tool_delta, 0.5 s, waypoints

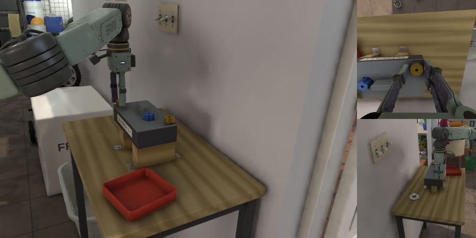R -173 291 868, 0 100 0, -41 0 91, 35. Camera 1214, 1 38 93, 100 -3 0

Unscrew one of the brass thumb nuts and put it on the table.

R500500500500500638500
